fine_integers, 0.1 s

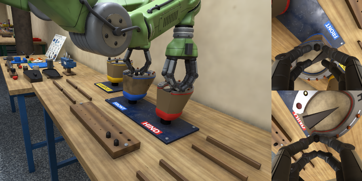R 518 -159 165, -5 -10 -99, 91 -42 0, 8, tips 18 -12 146, 18 12 146, -18 6 144, -18 -6 144. L 532 76 167, 7 9 -99, -75 66 0, 22, tips 18 19 146, 18 -19 146, -18 -18 146, -18 19 147. Base. Camera 58 -527 346, 58 74 -33, 80 -60 6
51801,-15890,16453,25955,16512,-1512,828,1818,-1203,14624,1842,1224,14567,-1842,647,14380,-1842,-555,14410,53206,7639,16668,-12525,27685,722,2151,1825,1865,14609,1842,-1886,14644,-1842,-1823,14629,-1842,1900,14705,0,0,0

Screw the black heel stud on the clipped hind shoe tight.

51840,-15903,16462,25939,16545,-1505,0,1818,-804,14474,1842,672,14367,-1842,347,14231,-1842,-305,14261,53224,7631,16494,-12526,27687,727,1698,1825,1565,14609,1842,-1536,14644,-1842,-1523,14629,-1842,1400,14605,14,-1,1
